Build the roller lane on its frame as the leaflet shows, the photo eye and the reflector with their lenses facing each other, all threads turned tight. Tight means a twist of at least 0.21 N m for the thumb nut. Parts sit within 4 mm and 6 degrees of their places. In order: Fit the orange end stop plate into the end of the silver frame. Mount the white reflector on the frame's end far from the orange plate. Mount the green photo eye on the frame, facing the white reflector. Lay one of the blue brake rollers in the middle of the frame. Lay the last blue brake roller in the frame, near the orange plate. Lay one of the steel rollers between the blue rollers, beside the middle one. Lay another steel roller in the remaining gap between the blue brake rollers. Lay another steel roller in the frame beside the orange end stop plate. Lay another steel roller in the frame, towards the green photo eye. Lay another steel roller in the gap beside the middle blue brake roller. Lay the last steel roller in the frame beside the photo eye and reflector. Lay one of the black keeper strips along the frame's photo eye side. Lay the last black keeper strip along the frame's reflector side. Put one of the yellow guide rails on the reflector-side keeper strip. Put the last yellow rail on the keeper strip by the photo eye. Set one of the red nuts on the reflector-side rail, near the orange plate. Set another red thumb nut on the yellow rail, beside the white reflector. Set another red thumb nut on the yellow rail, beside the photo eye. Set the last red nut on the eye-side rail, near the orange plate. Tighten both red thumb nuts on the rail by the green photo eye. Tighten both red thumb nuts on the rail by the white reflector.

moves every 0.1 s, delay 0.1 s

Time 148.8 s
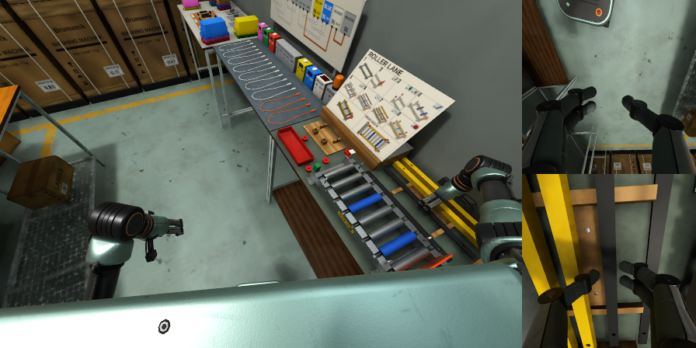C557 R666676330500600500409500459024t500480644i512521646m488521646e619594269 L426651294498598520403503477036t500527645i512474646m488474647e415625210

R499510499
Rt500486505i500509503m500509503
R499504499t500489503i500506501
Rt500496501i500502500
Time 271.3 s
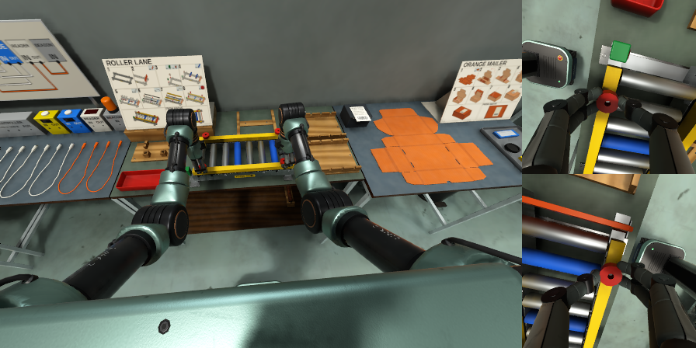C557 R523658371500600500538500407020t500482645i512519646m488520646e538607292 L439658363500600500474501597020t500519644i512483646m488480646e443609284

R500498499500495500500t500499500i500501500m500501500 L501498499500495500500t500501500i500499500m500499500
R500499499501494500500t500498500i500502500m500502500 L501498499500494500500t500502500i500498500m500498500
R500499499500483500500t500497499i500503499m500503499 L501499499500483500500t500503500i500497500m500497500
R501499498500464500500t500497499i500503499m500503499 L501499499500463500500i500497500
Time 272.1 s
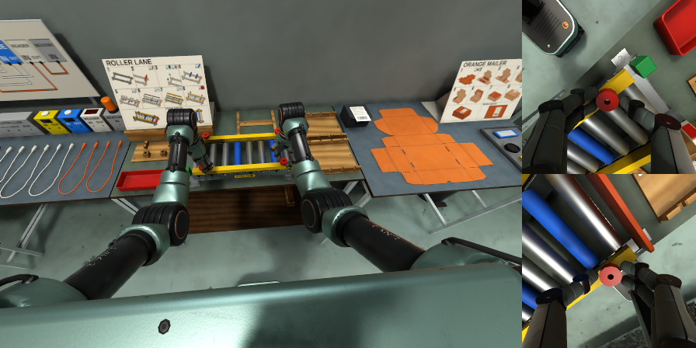C557 R523658371500600500590500456031t500476644i512524646m488525646e538607292 L439658364500600500417500556030t500524645i512478646m488476646e443609284

R500499498500444500500 L499499498500443500500t500502501i500498501
R500499498500444500500 L500498498500443500500
R500499498500444500500t500499500 L500498498500444500500
R501499498500445500500 L500499498500445500500t500501500i500499500
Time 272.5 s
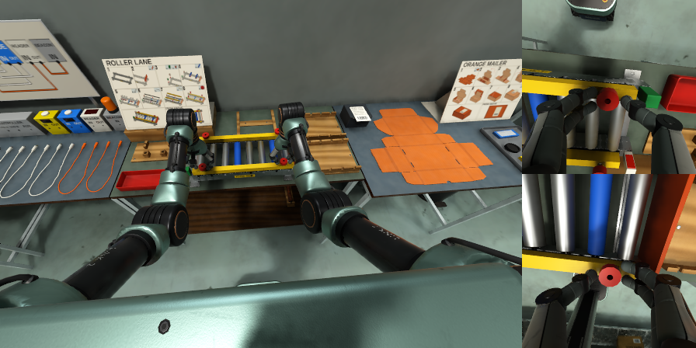C557 R523658371500600500593500536034t500474645i512525647m488526647e538607292 L439658363500600500403500476033t500525645i512475646m488475646e442610284

R501499498500444501500 L500499498500445500500
R501499498500443501500 L501499498500444500500t500501500
R501499498500444500500 L501499498500444500500
R501499498500445500500 L501499498500444500500
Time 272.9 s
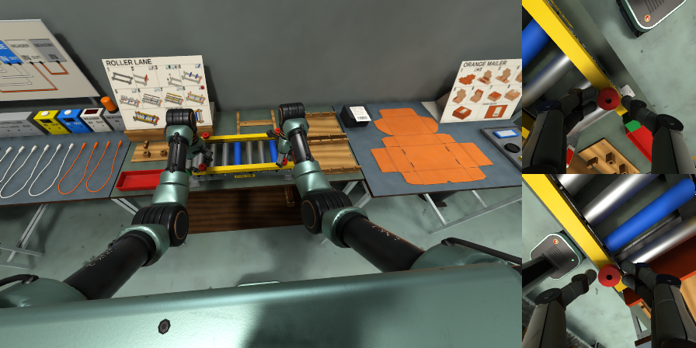C557 R523658370500600500537500593035t500474645i512525647m488526647e538608292 L439658363500600500451500413034t500526645i512475646m488475646e442610284

R501499498500445500500 L501499498500445500500
R501499499500445500500 L501499499500444500500
R501499499500444500500 L501499499500444500500
R501498499500444500500 L501499499500444501500
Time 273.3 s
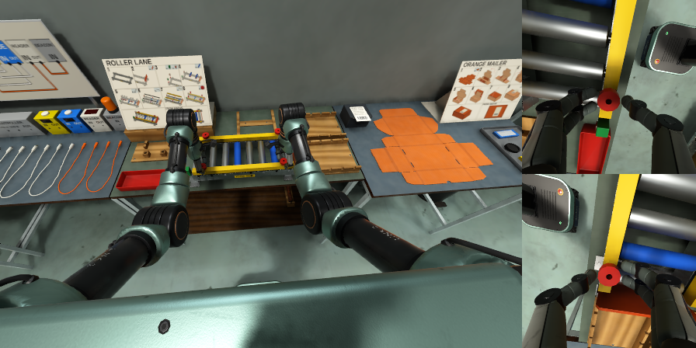C557 R523658370500600500458500591035t500474645i512525647m488526647e538608292 L440658363500600500530499405035t500526645i512475646m488475646e443610284

R501499499500443500500 L501499499500444501500
R500499499500444500500 L501498499501445500500
R500499499500444500500 L500498499501444500500
R500498499500444500500 L500499499500444500500
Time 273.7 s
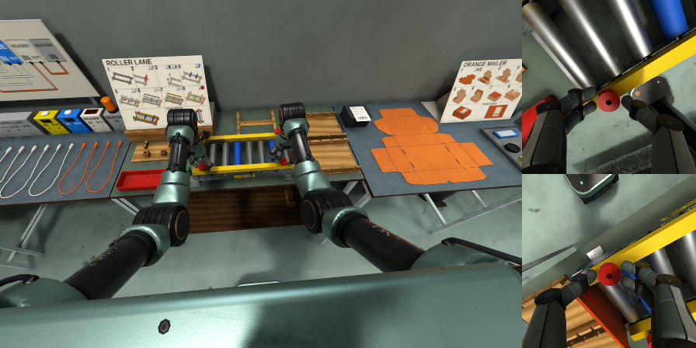C557 R523658370500600500405500531035t500474645i512525647m488526647e538608292 L440658363500600500590500457035t500526645i512475646m488475646e443610284

R500498500500444500500 L500499499500444500500
R500499500500445500500 L500499500500444500500
R500499499500444500500 L500499500500444500500
R501499499500444500500 L500498499500444500500
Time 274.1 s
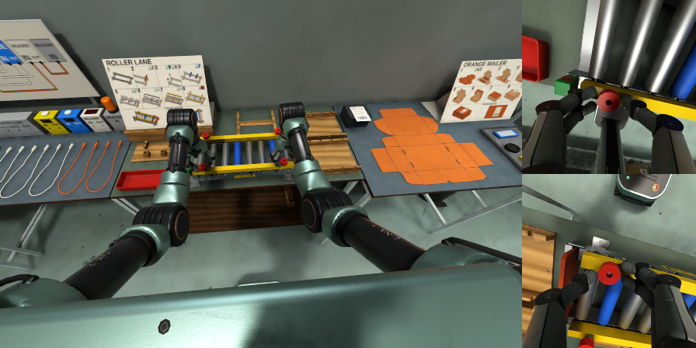C557 R523658371500600500413500451035t500474645i512525647m488526647e538607293 L440658363500600500593500537035t500526645i512475646m488475646e443610284

R500499499500444501500 L500498499500443500500
R500499499500444501500 L500499499500444500500
R500499499500456500500 L500499499500456500500
R500499499501477500500 L500499499500478500500
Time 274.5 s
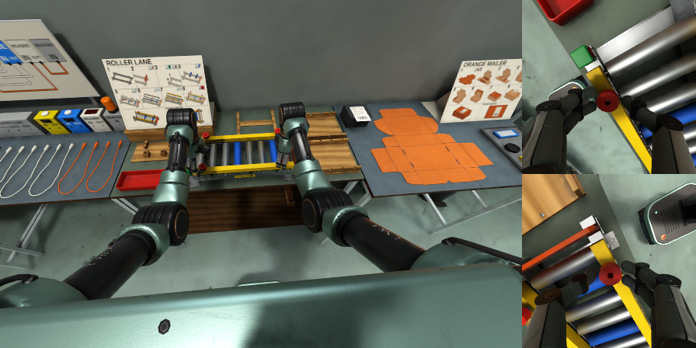C557 R523658371500600500476500403035t500474645i512525647m488526647e538607293 L440658364500600500536500593035t500526645i512475646m488475646e443609284

hold
R500498498500500500500
hold
hold
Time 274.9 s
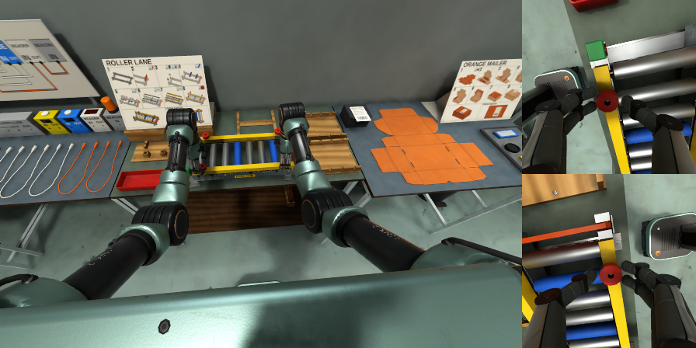C557 R523658371500600500496500400035t500474645i512525647m488526647e538607292 L440658364500600500517500598035t500526645i512475646m488475646e442609284

R500499499500502500500t500504500i500495500m500494500 L500499498500502500500t500496500i500504500m500504500
R500499499500504500500 L500499498500504500500
R501499499500505500500t500504500i500495500m500494500 L500499499500504500500t500496500
R501499499500505500500t500504500i500495500m500494500 L501499499501504500500t500496500i500504500m500504500
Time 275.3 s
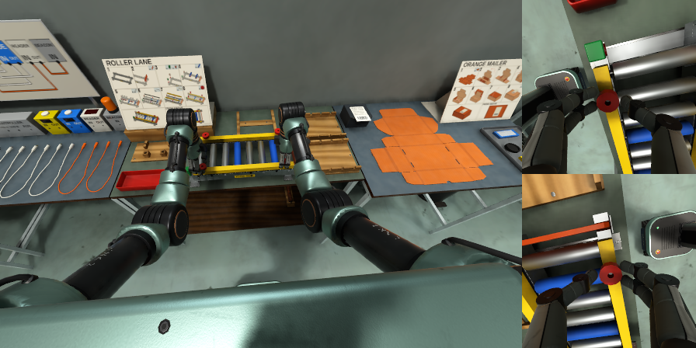C557 R523658371500600500493500400029t500476645i512522647m488522647e538607293 L439658364500600500520500598030t500524645i512477646m488477646e442609284

R501499499500504500500t500504501i500500499 L501499499501505500500t500496500i500504500
R500499499501508500500t500501500i500499499m500498499 L501499499500509500500t500496500i500504500m500499500
R501500499501526500500t500513495i500489496m500489496 L501499499500526501500t500495498i500503499m500503499
R501500499500544500500t500524488i500479492m500479491 L501499499500544500500t500482492i500513495m500514495
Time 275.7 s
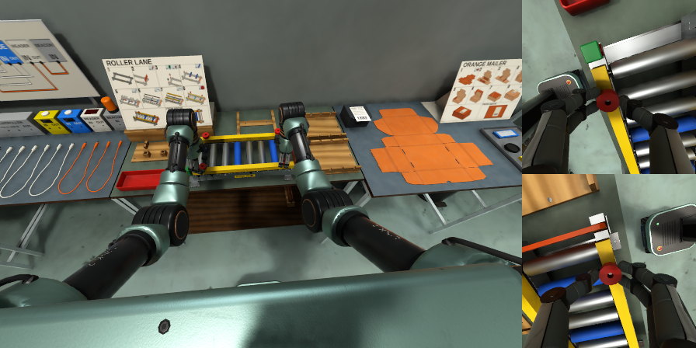C557 R523658371500600500484500401025t500478646i512521647m488520648e538607293 L440658364501600500529500596025t500521645i512480647m488479646e443609284

R501499499500553500500i500480493 L501499498500553500500t500471485i500523490m500525490
R501499498500555500500t500524489i500480493m500479492 L500499498500555500500t500475488i500520492m500521492
R501499498500556500500i500479493 L500498498500555500500t500477490i500517494m500519494
R500499498500557500500i500480493m500480492 L500498498500557500500
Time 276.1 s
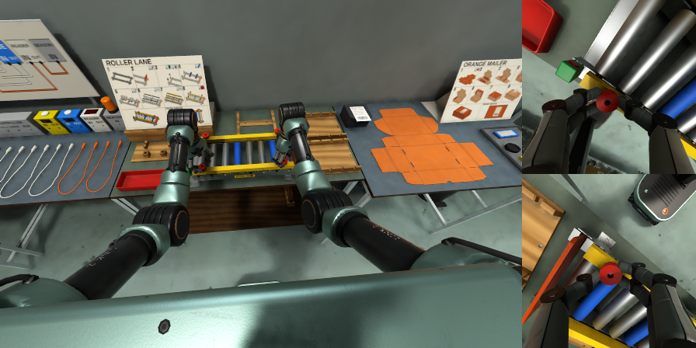C557 R523658371500600500424500435021t500481645i512520646m488518646e538607292 L440658363500600500584500554020t500519644i512482645m488481646e443610284

R500499497500556500500t500526487i500477491m500478491 L500498498501556500500t500476489i500518493m500519493
R500499497500555500500i500478491 L499498498501555500500t500473486i500521492m500522491
R499499497500555500500t500525488i500479492m500480492 L499498498500555500500
R499499497500555500500t500528486i500476490m500477490 L499498498500555500500t500471485i500522491m500523490
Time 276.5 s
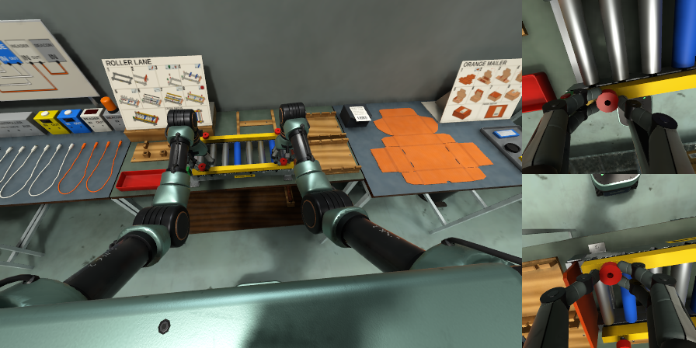C557 R524658370500600500401500513021t500481645i512519646m488518646e538608292 L440658363500600500597500474020t500519644i512482646m488481646e443610283

R499499498500556500500t500523490i500480493m500481493 L499498498500557500500t500468482i500524489m500526488
R498499498500557500500t500526487i500478491m500479491 L498498498500557500500
R498499498500556500500t500529485i500475490m500476490 L498498499500555500500
R498499498500556500500t500532482i500473488m500474488 L498498499500556500500t500471485i500521491m500523490
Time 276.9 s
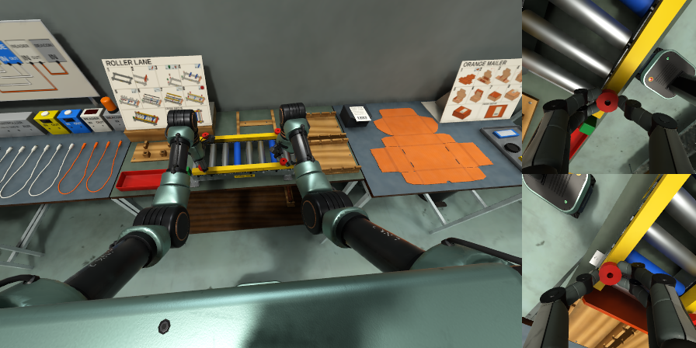C557 R524658370500600500442500581021t500480645i512519646m488518646e538608292 L440658363500600500547500412020t500519644i512482646m488481646e443610283

R498499499500555500500 L498498499500556500500t500469483i500524489m500525489
R498498499500555500500 L498498500500555500500
R498498500500556500500 L498498500500555500500
R498499500500557500500 L499498500500556500500
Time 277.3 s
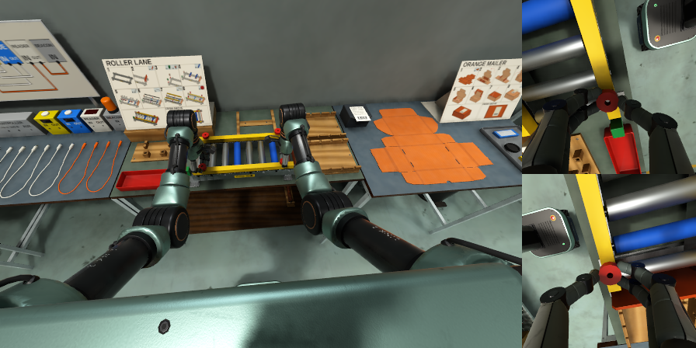C557 R523658370500600500519500598020t500481645i512519646m488517646e538608292 L439658363500600500468500405020t500519644i512482646m488481646e442610284

R498498501500555500500 L499498500500555500500
R498498501500555500500 L499498500500555500500
R498498501500556500500 L499498500500557500500t500472485i500522490m500523490
R499498502500555500500 L499498501500555500500t500469483i500524489m500525489
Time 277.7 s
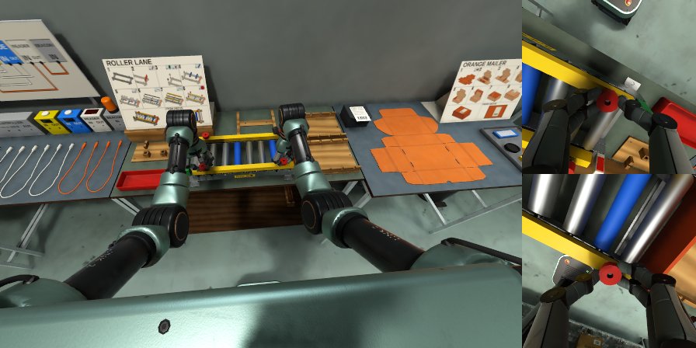C557 R523658370500600500586500552020t500481645i512519646m488517646e538608292 L439658363500600500409500459020t500519644i512482646m488481646e442610284

R499499502501556500500 L500498501500556500500t500472485i500522490m500523490
R500499502501555500500 L500498500500556501500t500469483i500524489m500525489
R500498502500556500500 L500498500500556501500
R501498502500556500500 L500498500500555500500
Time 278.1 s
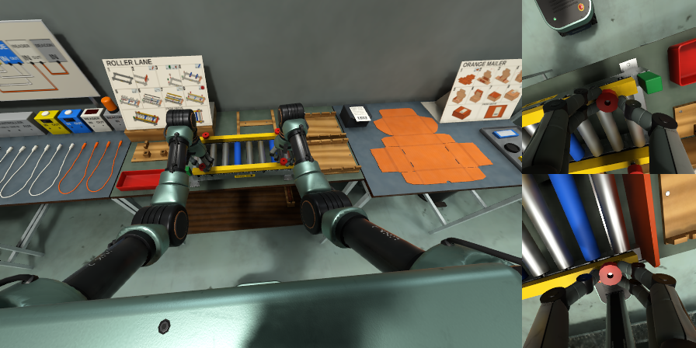C557 R523659370500600500596500474020t500481644i512519646m488517646e538608292 L439658364500600500408500539020t500519644i512482646m488481646e442610284

R501498501501556500500 L501498500500556500500t500473487i500520492m500522491
R501498501501553500500 L501498500500553500500t500478490i500517493m500518493
R501498501500533500500 L501498499501533500500t500475488i500519492m500521492
R501498500500512500500 L500498499501512500500t500472485i500522490m500523490
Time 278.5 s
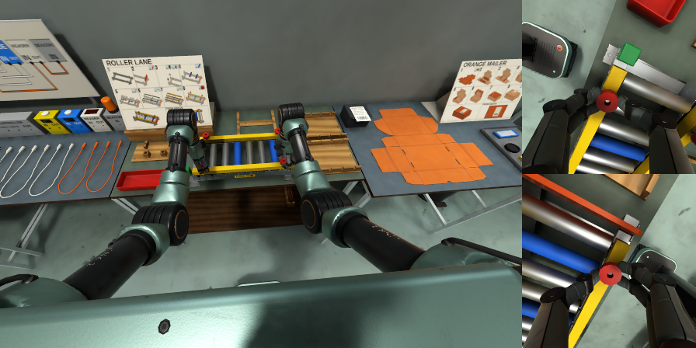C557 R523658371500600500548500412020t500481644i512519646m488517646e538607292 L439658364500600499464501593020t500519644i512482646m488481646e443609285

hold
hold
R501498500501497500500t500517493i500486495m500486495 L500498499500497500500t500485494i500511496m500512496
R501498500501495500500t500499500i500499500m500499500 L500498499500495500500t500501500i500500501m500501500
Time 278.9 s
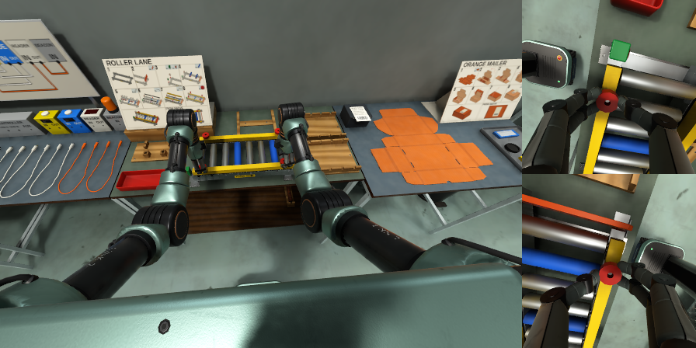C557 R523658371500600499538499407020t500481644i512519646m488517646e538607293 L439658364500600500474500597020t500518644i512482646m488481646e443610284

R501498500501494500500t500498500i500501500m500501500 L500498499500494500500t500502500i500499500m500499500
R501499500500490500500t500497500i500502500m500502500 L500499499500491500500t500503500i500498500m500498500
R501499500500473500500t500497500i500503500m500503500 L500499499500474500500t500503500i500497500m500497500
R501499499500455500500t500497500i500503500m500503500 L500499499500455500500t500503500i500496500m500497500
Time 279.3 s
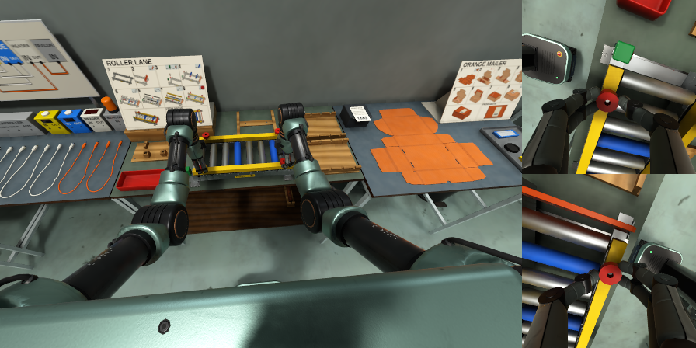C557 R523658371500600500546500411025t500478645i512522647m488520647e538607293 L439658364500600500465500594025t500521645i512480646m488478647e442609285

R501499499501446500500t500499500m500503500 L501499499500446500500t500502500
R500499498500445501500m500502499 L501499498500445501500i500498499
R500499498500444500500 L501499497500444501500i500500499
R501499498500444500500t500499500m500502500 L500499498500445500500
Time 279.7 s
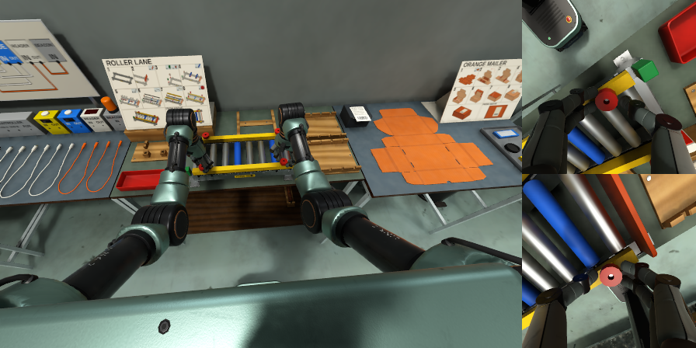C557 R523658371500600500594500465031t500476645i512525647m488523647e538607292 L439658364500600500411500546031t500524645i512476646m488476647e442609284

R500499497500443500500 L500499498500444500500t500501500i500499500
R500499497500444500500t500498501 L500499498500444500500
R500499498500445500500 L500499498500444500500t500502501i500498501m500499500
R501499498500445500500i500501500 L500499498500444500500
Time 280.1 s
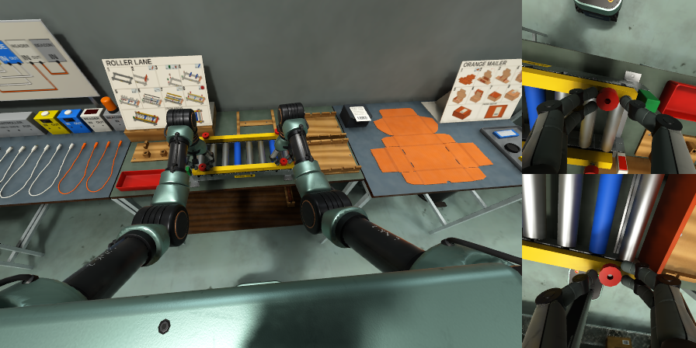C557 R523658370500600500589500545032t500475645i512525647m488525647e538608292 L439658363500600500406500467032t500524645i512476646m488475647e443610284

R501499498500443500500t500499500 L501499498500443500500
R501499498500444500500 L501499498501444500500t500501500
R501499499500444500500 L501499498501445500500
R501499499500445500500 L501499498500445500500
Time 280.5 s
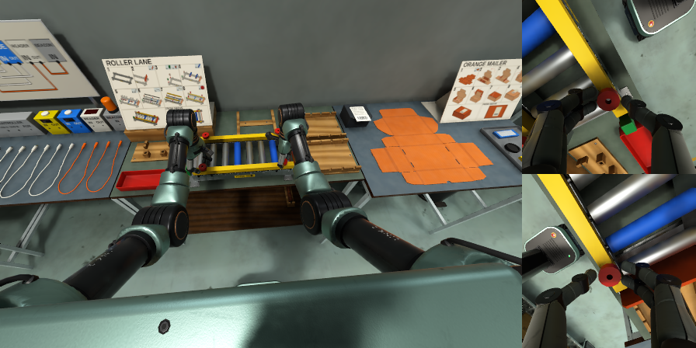C557 R523658370500600500527500596034t500474646i512525647m488525647e538608292 L439658363500600500461500408034t500526646i512475647m488475647e443610284

R502498499500445500500 L501499498500445500500
R502498499500443500500 L501498499500444500500
R501499499500444500500 L501499499500445500500
R500499499500444500500 L501499499500443500500
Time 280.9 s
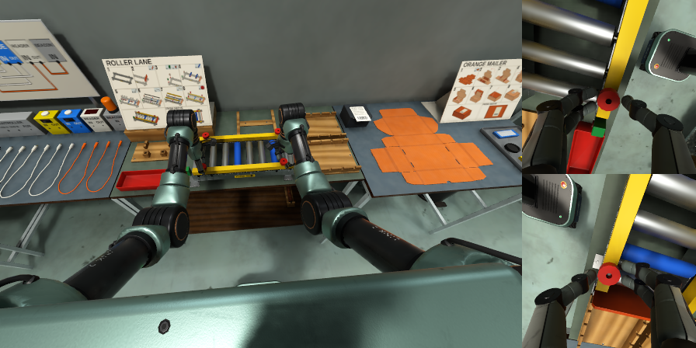C557 R524658370500600500449500586035t500473645i512526647m488525647e538608292 L439658363500600500539500408035t500527645i512475647m488475647e443610284

R500499499500444500500 L501499499500443500500
R500499499500445500500 L500498499500445500500
R501499499500443500500 L500498499500444500500
R501499500500444500500 L500499500500444500500
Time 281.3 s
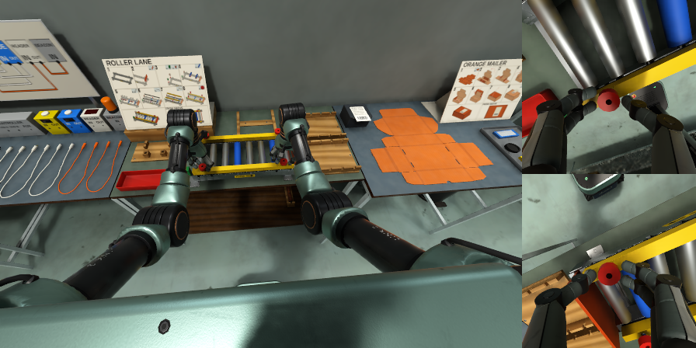C557 R523658370500600500402500520035t500473645i512526647m488525647e538608292 L440658363500600500594500467035t500527645i512475647m488475647e443610284

R500499500500444500500 L501499500500443500500
R500499499500444500500 L500499500501444500500
R499498499500443500500 L500498499501444501500
R499498499500444500500 L500498499500445500500
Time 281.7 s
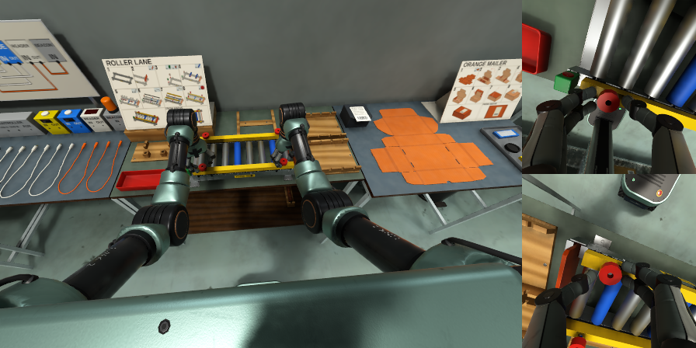C557 R524658371500600500419500442035t500473645i512526647m488525647e538608292 L440658364500600500588500547035t500527645i512475647m488475647e443610284

R499499499500445500500 L500499499500444500500
R500499499500448500500 L499499499500447500500
R500499499500466500500 L500499499500467500500
L500499499500487500500
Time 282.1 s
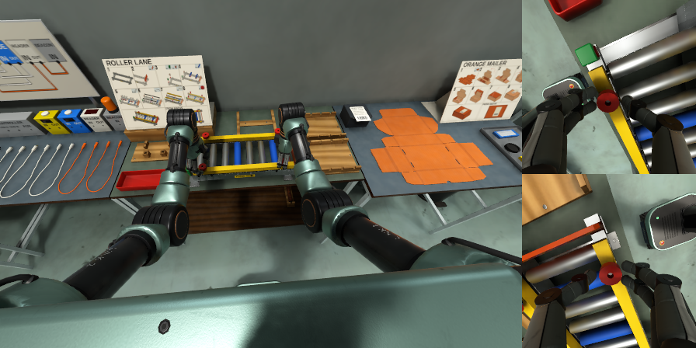C557 R523658371500600500485500401035t500473645i512526647m488525647e538607293 L440658364500600500528500596035t500527645i512475647m488475647e443610284

hold
hold
R501499498500502500500t500504500i500496500m500496500 L501498498500503500500t500496500i500504500m500504500
R501499498500504500500t500505500i500495500m500495500 L501499499500505500500t500495500i500505500m500505500
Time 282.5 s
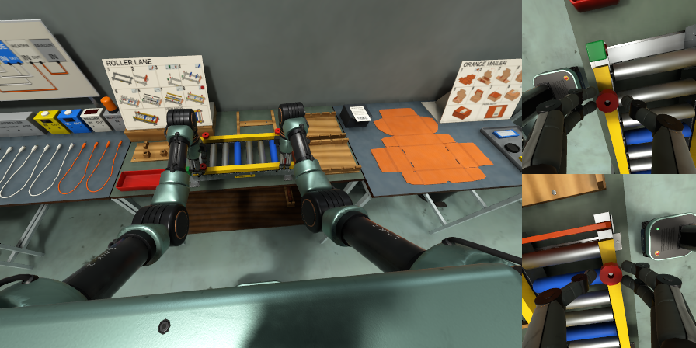C557 R523658371500600500496500400035t500473645i512526647m488525647e538607293 L439658364500600500516500599035t500527645i512475647m488475647e443609284

R500499499500505500500t500505500i500495500m500495500 L500499499500505500500i500505500m500505500
R500499499501505500500t500505500i500495500m500495500 L500499499500505500500t500495500i500505500m500505500
R500499499501504500500t500502500i500499500m500498500 L500499499500504500500t500495500i500505500m500505500
R500499499500508500500t500508497i500493498m500493498 L500499499500508500500t500493498i500505498m500505498
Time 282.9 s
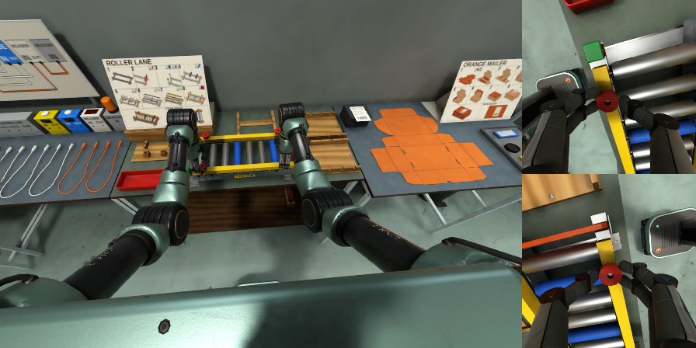C557 R523658371500600500490500401026t500479645i512522647m488521647e538607293 L439658364500600500523500597026t500522645i512479647m488479647e442609284

R500499499500526500500t500519492i500484494m500485494 L501499499500526500500t500481491i500515494m500515494
R501499499500544500500t500529485i500476490m500477490 L501499499500544500500t500470483i500524489m500524489
R501498499500554500500t500526487i500478491m500479491 L501499498501554500500t500469483i500525489m500525489
R501498498500555500500t500523489i500480492m500482493 L500498498501555500500t500468482i500527488m500526488
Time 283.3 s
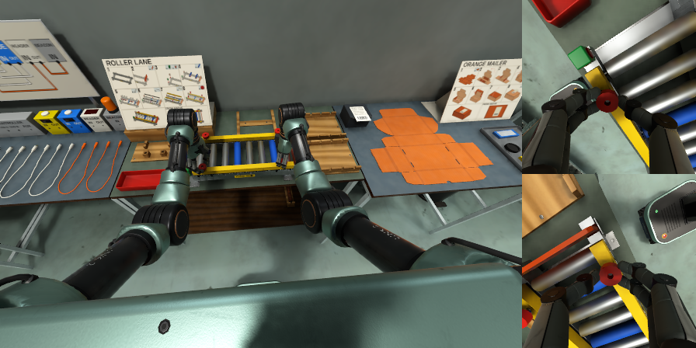C557 R523659371500600500455500411021t500481645i512520646m488518646e538607292 L440658364500600499556500583021t500519645i512481646m488481646e443609284

R500498498501557500500t500522490 L500498497500557500500t500469483m500527488
R500498498501557500500 L499498497500557500500
R500498498500556500500 L499498498500556500500
R500498498500555500500t500526487i500477491m500479491 L499498498500555500500
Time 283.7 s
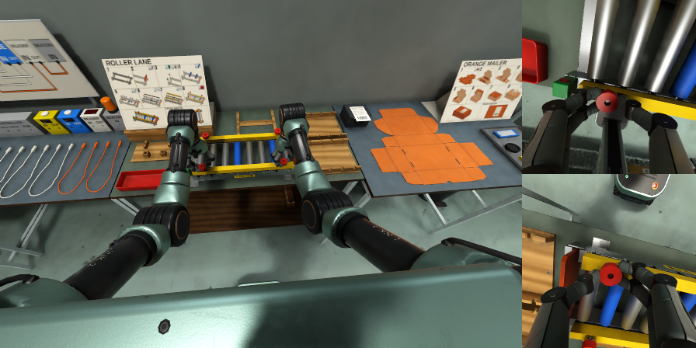C557 R523659370500600500404500472020t500482644i512520646m488518646e538608292 L440658363500600500599500515020t500519644i512482646m488482646e443610284

R499498498500557500500t500525488m500480492 L499498498500557500500
R499498498500557500500t500522490i500480493m500482493 L498498498500557499500
R499498498500555500500t500526487i500478491m500480492 L498498498500555499500
R499498499500556500500t500529485i500475490m500477490 L498498498500556500500
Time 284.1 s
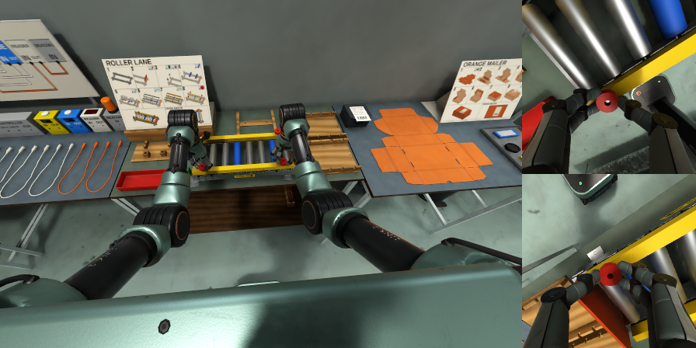C557 R523659370500600500414500551020t500481644i512520646m488518646e538608292 L440659363500600500579500438020t500519644i512482646m488482646e443610284

R498498499500555500500t500532482i500473488m500475489 L498498499500555500500
R498498499500555500500 L498498499500555500500
R498498499500555499500 L498498499500555500500
R498498500500555499500 L498498500500556500500
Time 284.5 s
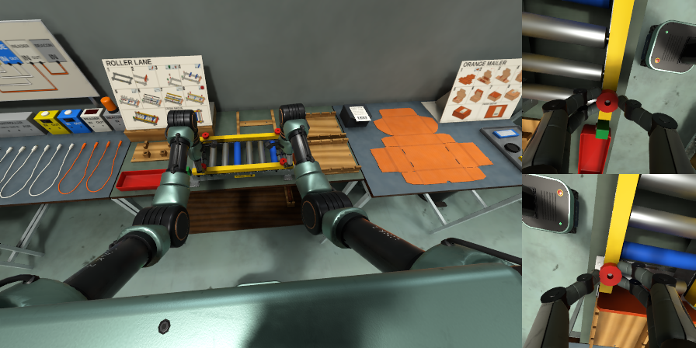C557 R523659370500600500479500598020t500481644i512519646m488517646e538608292 L440659363500600500508500400020t500519644i512482646m488482646e443610284

R499498500500555500500 L498498500500556500500
R499498500501556500500 L498498500500556500500
R499498500501556500500 L498498500500555500500
R499498501500556500500 L499498501500555500500
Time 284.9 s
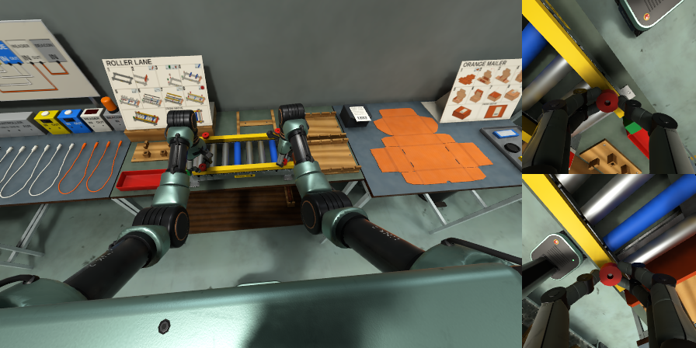C557 R523659370500600500557500582020t500481644i512519646m488517646e538608292 L439659363500600500432500427020t500519644i512482646m488482646e442610284

R499498501500557500500 L499498501500557500500
R500498501500556500500 L499498501500557500500
R500498501500555500500 L500498501500555500500
R500498501500556500500 L500498501500555500500
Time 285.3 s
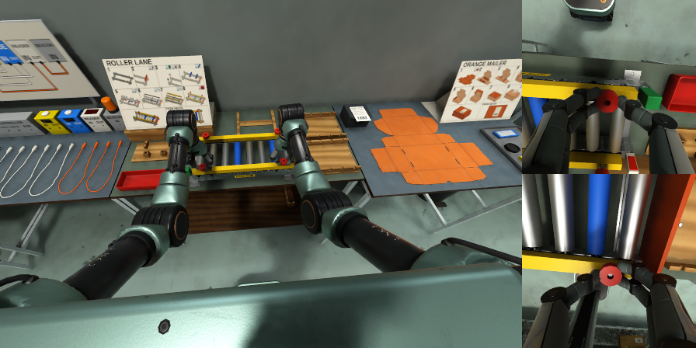C557 R523659370500600500599500515020t500482644i512519646m488518646e538608292 L439659363500600500400500500020t500519644i512481646m488482646e442610284

R500498501501555500500 L500498500501555500500
R501498500501555500500 L500498500501556500500
R501498500501557500500 L501498500500557500500
R501498500500553500500 L501498500500553500500
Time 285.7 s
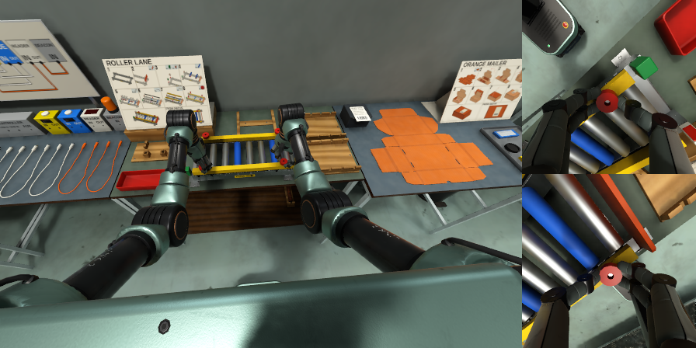C557 R523659371500600500579500439020t500482644i512520646m488518646e538608292 L439659363500600500431500572020t500519644i512482646m488482646e442610284

R501498500500533500500 L501498499501533500500
R501498499500513500500 L500498499501513500500
hold
Rt500529484i500475489m500476489
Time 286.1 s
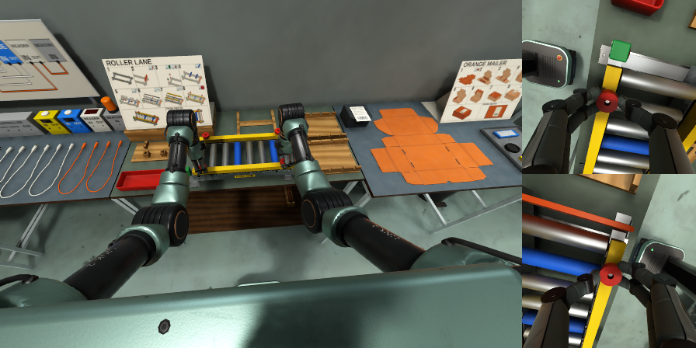C557 R523659371500600500539500408020t500482644i512520646m488518646e538607292 L439659364500600500475500597020t500519644i512482646m488482646e442610284

Rt500524489i500479492m500481492
Rt500522490i500481493m500482493
R500498499500499500500t500512496i500490497m500491497 L500498499500499501500t500483493i500514495m500514495
R500498499500496500500t500501500i500499500m500499500 L500498499500496501500t500499500i500501500m500501500
R500498499501494500500t500499500i500501500m500501500 L500498499500494500500t500501500i500499500m500499500
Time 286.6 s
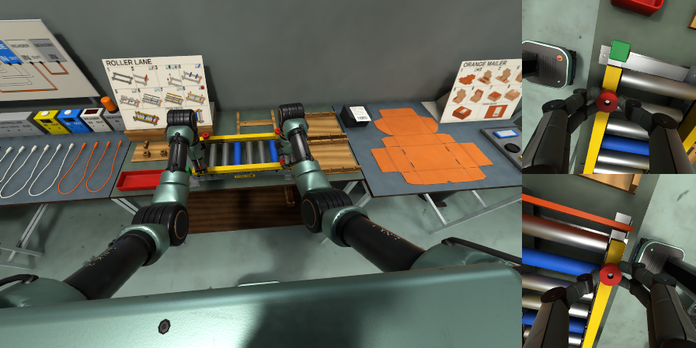C557 R523659371500600500540499408021t500481645i512520646m488518646e538607293 L439659364500600500473500596021t500519644i512481646m488481646e442609284

R501498499501494500500t500498500i500502500m500502500 L500498499501494500500t500502500i500498500m500498500
R501499499500483500500t500497499i500503499m500503499 L500499499501483500500t500503499i500497499m500497499
R500499499500464500500t500497499m500503499 L500499498500464500500
R500499499500450500500 L500499498500450500500t500503500m500498500
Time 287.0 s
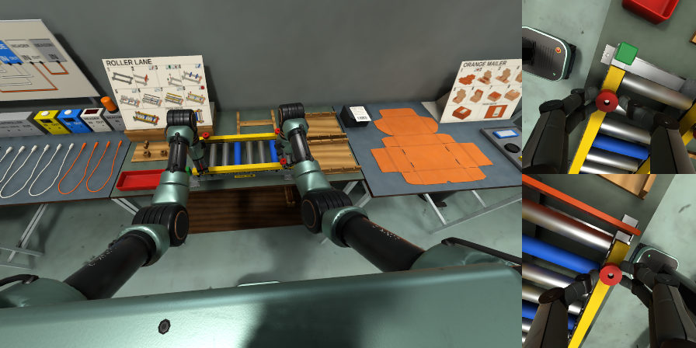C557 R523659371500600500558500418027t500478645i512523646m488522646e538607293 L439658364500600501454500589028t500522645i512478646m488477646e443610284

R500499498500444500500m500502500 L500499498500445500500t500501500i500499500m500499500
R500499498500443500500m500501500 L501499498500443500500
R500499497500445500500m500502500 L500499498500444500500
R500499497500444500500t500499501 L500499498500443500500t500501500
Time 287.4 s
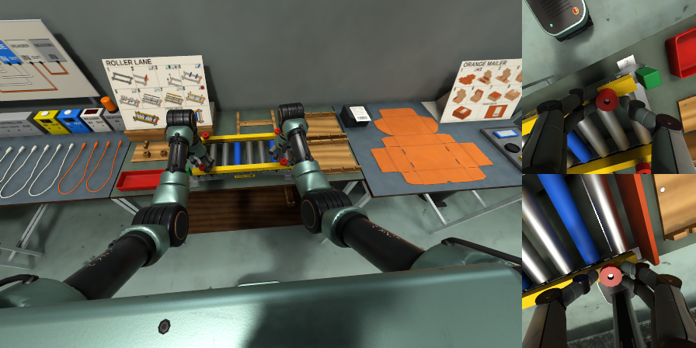C557 R523658371500600500599500485031t500476644i512525646m488524646e538607292 L439658363500600500404500528031t500524644i512476646m488476646e442610284

R501499497500444500500t500498501 L500499498500444500500t500502501i500499501m500499501
R501499498500444500500t500498501i500501501m500501501 L501499498500445500500
R501499498500443500500 L501499498500444500500i500499501
R501499499500445500500 L501499498500444500500t500501500i500499500
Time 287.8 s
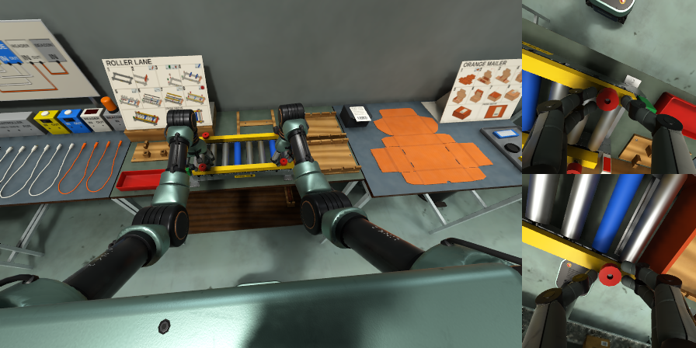C557 R523659370500600500578500563033t500475645i512525646m488525646e538608292 L439659363500600500414500449033t500526645i512475647m488475647e443610284

R501499499500444500500t500499500 L500499498500444500500
R501499499500444500500 L501498498501444500500t500501500
R501499498500444500500 L501498498501444500500
R501499498500444500500 L501499498500443500500
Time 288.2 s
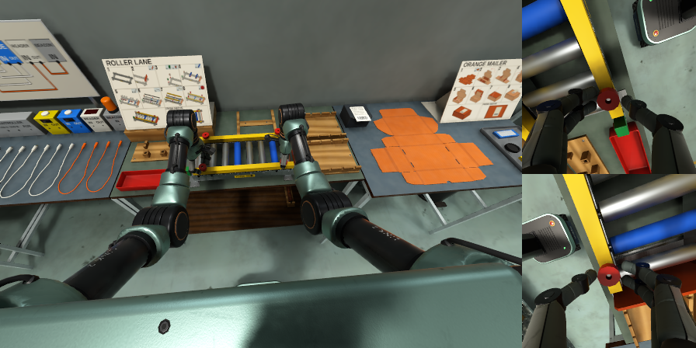C557 R523659370500600500507500600035t500474645i512526647m488526647e538608292 L439658363500600500479500402035t500526645i512475647m488475647e443610284

R501499499500444500500 L501499499500444500500
R501499499500445500500 L501499499500445500500
R501499499500443500500 L501499499500444500500
R501499499500444500500 L501499499500444500500
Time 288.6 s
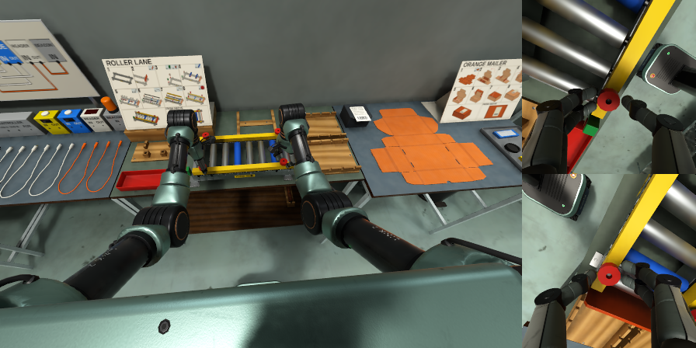C557 R523659370500600500432500573035t500474645i512526647m488526647e538608292 L440659363500600500558500418035t500526645i512475647m488475647e443610284

R500498499500444500500 L500498500501444500500
R500498499500445500500 L500498500501444500500
R500499499500443500500 L500499499500443500500
R500499500500443500500 L501499499500443500500
